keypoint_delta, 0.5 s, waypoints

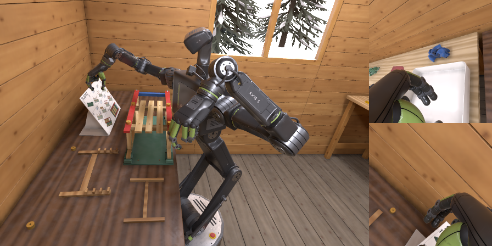R -450 466 1182, 0 100 1, -97 1 -25, 36, tips 15 21 125, 24 72 126, 6 73 126, -10 40 66, -22 39 60. L 23 351 530, 0 100 -1, 75 1 66, 33, tips 16 -23 124, 24 -71 126, 7 -71 125, -10 -40 66, -21 -39 60. Base. Camera 831, 4 48 87, 100 -7 0

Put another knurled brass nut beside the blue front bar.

R414669447495500490501500511t500501500i500499500m500500500r500500500l500500499 L499500500504501502497501496t500500501i500500500m500499501r500500499l500500500 B500500500
